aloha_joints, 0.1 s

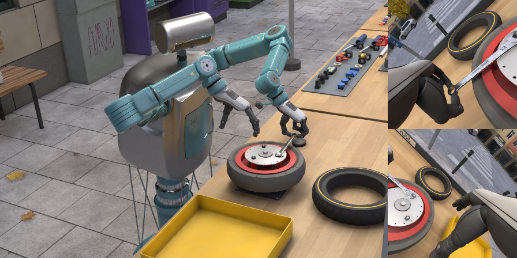R joints 150 66 -104 127 92 -84 61, 447 -262 265, 0 0 -100, 100 0 0, 96, tips 15 -12 123, 21 106 124, 4 106 125. L joints 124 15 -109 105 69 -73 96, 535 17 112, 0 0 -100, -100 -1 0, 6, tips 18 -32 106, 18 -61 108, 6 -45 63. Torso joints 220. Base. Camera 1094 -1644 1020, -45 78 -44, 88 47 -8
[2.157, 0.270, -1.899, 1.840, 1.198, -1.276, 1.677, 0.06, 0.018, -0.032, 0.106, 0.018, -0.061, 0.108, 0.006, -0.045, 0.063, 2.626, 1.146, -1.821, 2.214, 1.600, -1.470, 1.061, 1.00, 0.015, -0.012, 0.123, 0.021, 0.106, 0.124, 0.004, 0.106, 0.125, 0.220, 0.000, 0.000, 0.000]

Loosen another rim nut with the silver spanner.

[2.193, 0.208, -1.899, 1.888, 1.248, -1.395, 1.891, 0.00, 0.019, -0.036, 0.104, 0.019, -0.053, 0.105, 0.006, -0.045, 0.063, 2.630, 1.146, -1.819, 2.212, 1.604, -1.474, 1.059, 1.00, 0.015, -0.012, 0.123, 0.021, 0.106, 0.124, 0.004, 0.106, 0.125, 0.219, 0.000, 0.000, 0.000]
